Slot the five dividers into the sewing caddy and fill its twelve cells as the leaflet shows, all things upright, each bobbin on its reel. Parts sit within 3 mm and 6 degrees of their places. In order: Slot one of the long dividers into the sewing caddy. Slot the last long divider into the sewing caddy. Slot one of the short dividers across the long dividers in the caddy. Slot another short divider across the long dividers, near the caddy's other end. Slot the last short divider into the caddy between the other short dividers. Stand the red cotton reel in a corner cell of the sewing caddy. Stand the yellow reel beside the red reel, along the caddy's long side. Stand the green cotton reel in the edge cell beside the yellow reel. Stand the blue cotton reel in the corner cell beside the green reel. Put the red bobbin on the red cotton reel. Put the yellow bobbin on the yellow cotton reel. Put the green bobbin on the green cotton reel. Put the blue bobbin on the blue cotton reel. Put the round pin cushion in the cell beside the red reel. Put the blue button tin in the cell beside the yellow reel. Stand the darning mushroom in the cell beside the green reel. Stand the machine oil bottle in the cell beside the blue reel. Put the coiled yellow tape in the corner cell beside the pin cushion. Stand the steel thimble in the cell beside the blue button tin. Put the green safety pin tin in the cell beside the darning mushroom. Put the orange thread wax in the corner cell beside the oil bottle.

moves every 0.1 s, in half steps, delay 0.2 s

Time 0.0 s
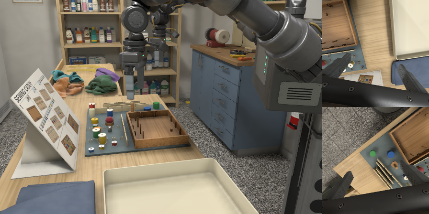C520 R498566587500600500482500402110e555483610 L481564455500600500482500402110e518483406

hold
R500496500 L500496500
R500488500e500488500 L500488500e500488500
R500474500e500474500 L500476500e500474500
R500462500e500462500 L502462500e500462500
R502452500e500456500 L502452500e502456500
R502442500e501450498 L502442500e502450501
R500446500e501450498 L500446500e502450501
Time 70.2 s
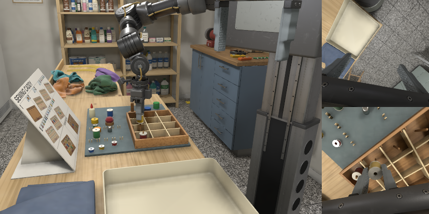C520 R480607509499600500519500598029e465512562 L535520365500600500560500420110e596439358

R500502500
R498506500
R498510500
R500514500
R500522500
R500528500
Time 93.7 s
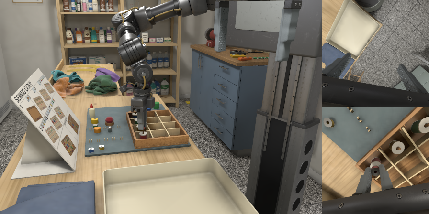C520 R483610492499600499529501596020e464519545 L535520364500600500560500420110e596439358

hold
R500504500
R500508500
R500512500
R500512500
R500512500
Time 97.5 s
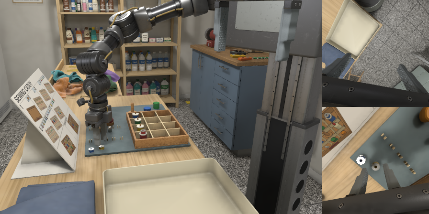C520 R445619479500600500529500596037e464519527 L535520364500600500560500420110e596439358

R501524498498502500500
R500516500
R500508500
hold
hold
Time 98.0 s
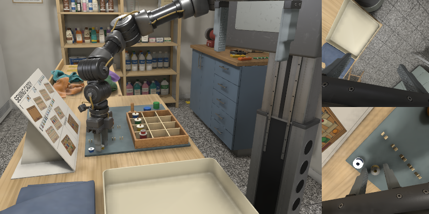C520 R445625479500600500530500595037e465522526 L535520364500600500560500420110e596439358

hold
R500500500500500500463
hold
hold
hold
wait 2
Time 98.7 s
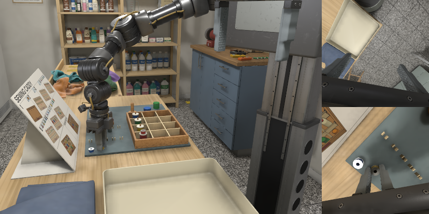C520 R445626479500600500530500595020e465523526 L535520364500600500560500420110e596439358

R500490500
R500476500
R506460509500502500500
R522450521500506500500
R542448537500510500500
R559452553500514500500
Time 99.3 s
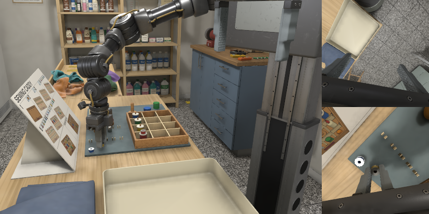C520 R446621479500600500530500595020e464520528 L535520364500600500560500420110e596439358

R572464564500518498500
R577472569501520498500e501486578
R580480570501522498500e506490573
R580486570501520498500e510494570
R575494566500520498500e514500563
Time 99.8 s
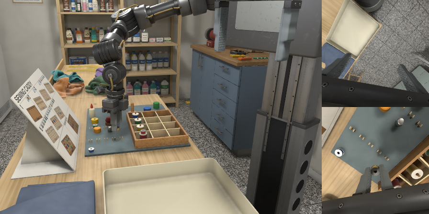C520 R460611492499600499542501591020e463516547 L535520365500600500560500420110e596439358

R566500557500518500500
R551506545500514500500
R535512532501508498500
R519512516501504498500
hold
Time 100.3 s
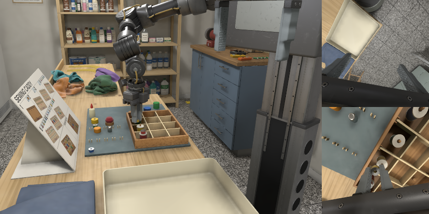C520 R477609507499600499556501583020e466515561 L536520365500600500560500420110e596439358

hold
hold
hold
R499502502
R499506502
R498510500
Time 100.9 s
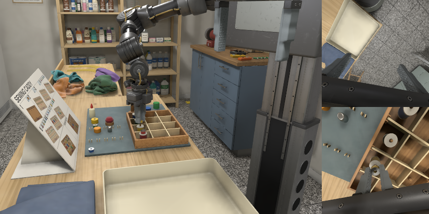C520 R480611509500600500558500582020e467516563 L535520364500600500560500420110e596439358

R500512500
R502512500
R502512500
R500510500
R498508500
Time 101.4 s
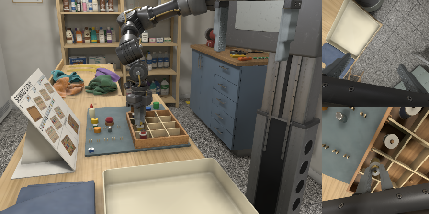C520 R479613509500600500558500582020e467518563 L535520364500600500560500420110e596439358

R500504500
hold
hold
R500500500498500500511
hold
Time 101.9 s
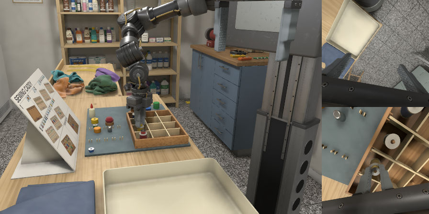C520 R479615509500600500558500582020e468519562 L535520364500600500560500420110e596439358

hold
hold
R500498500
R500484500
R496470501
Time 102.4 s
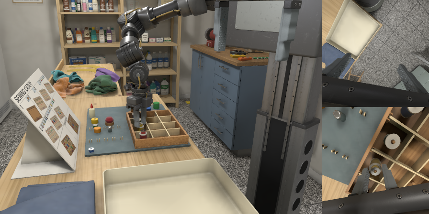C520 R479615509500600499558501582031e468519563 L535520364500600500560500420110e596439358

R483462506500504500500
R464466513502506500500
R438478524502512500500
R415492532500514500506
R404504537500516500500
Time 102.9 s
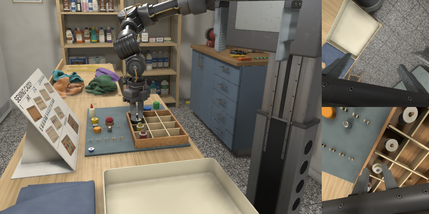C520 R475608511500600500560500580031e467514565 L536520364500600500560500420110e596439358

R400512538500518500500
R402518535500518502500
R402522535500516502500e497494497
R406526534500516502500
R408528534500516502500
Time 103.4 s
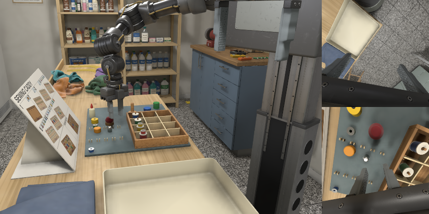C520 R451610520500600500571500570037e468511570 L535520365500600500560500420110e596439358

R419530531500514502500
R434528523499512502500
R455526518500508502500
R473520509500506500500
R487512505
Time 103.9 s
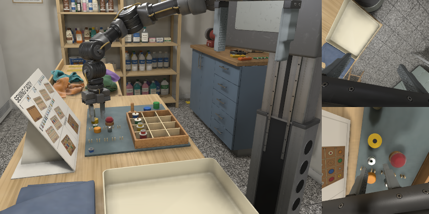C520 R431617528500600500579501561037e467513565 L535520364500600500560500420110e596439358

R496504501
R500500500500500502500
hold
hold
R502512500
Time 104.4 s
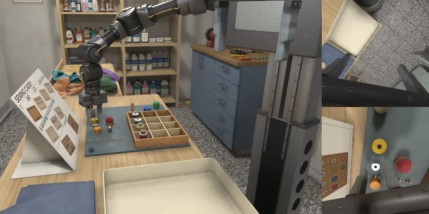C520 R428619528499600500580501560037e466515562 L535520364500600500560500420110e596439358

R501524498
R501530498
R500526500
R500516500
hold
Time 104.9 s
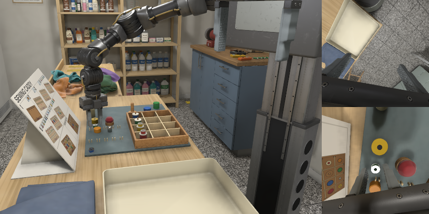C520 R428624528499600500580501560037e467518560 L535520364500600500560500420110e596439358

hold
R500500500500500500464
hold
hold
hold
hold
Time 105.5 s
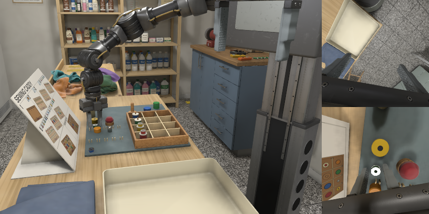C520 R428625528499600500580501560027e467519559 L535520364500600500560500420110e596439358

hold
R502498500
R502484500
R504466501500498500500
R519448501500494500500
R541438498500490500500
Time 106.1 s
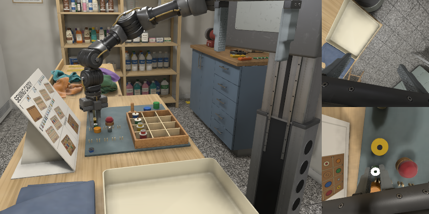C520 R428623528499600500580501560020e467518560 L535520364500600500560500420110e596439358

R567442497500484500500
R590454498500478498500
R604468496500474498500
R609478497500472498500e514484540
R611488497500472498500e511488528
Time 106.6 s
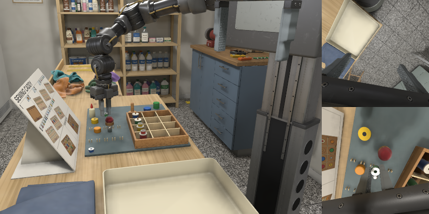C520 R443610528499600500571501570020e468510572 L535520364500600500560500420110e596439358

R608494495500472498500
R598502496500474498500
R584508497500478498500
R558514500500486500500
R535514499500492500500
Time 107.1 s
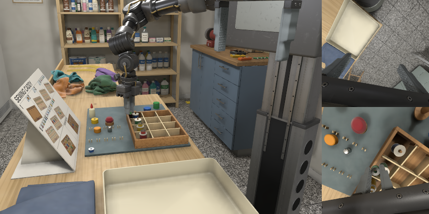C520 R469608526499600499553501585020e472508580 L536520364500600500560500420110e596439358

R518510499
R506504499
hold
R500500500
hold
R500502500
